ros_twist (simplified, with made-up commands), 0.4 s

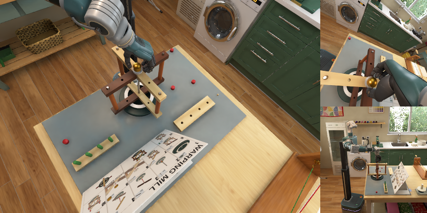R 502 -116 271, -2 -18 -98, 10 98 -18, 38, tips 15 20 124, 21 73 126, 4 74 125, -12 74 122, -28 76 109. Base. Camera 861 -227 726, -35 24 -91, 41 91 9

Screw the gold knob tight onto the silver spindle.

twist: {linear: {x: 0.002, y: -0.007, z: 0.001}, angular: {x: 0.01, y: -0.01, z: 2.04}}
gripper: {position: 0.038}
thumb: {thumb_x: 0.000, thumb_y: 0.000, thumb_z: 0.000}
index: {index_x: 0.000, index_y: 0.000, index_z: 0.000}
middle: {middle_x: 0.000, middle_y: 0.000, middle_z: 0.000}
ring: {ring_x: 0.000, ring_y: 0.000, ring_z: 0.000}
little: {little_x: 0.000, little_y: 0.000, little_z: 0.000}
cmd_vel: {linear: {x: 0.000, y: 0.000}, angular: {z: 0.000}}
